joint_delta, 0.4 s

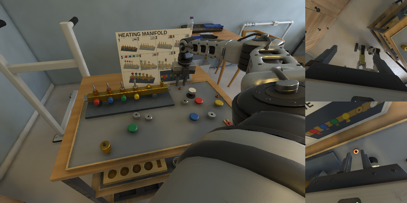R joints 66 79 -77 65 -89 78 -152, 391 -598 846, 0 0 -100, -67 -74 0, 28. L joints -25 125 38 115 122 -83 43, 364 275 1073, 0 0 -100, 0 -100 0, 110. Torso joints 391. Base. Head -47 43. Camera 97 -60 1269, 50 -53 -69, -73 -69 0

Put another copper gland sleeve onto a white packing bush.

R483490495489504478498500
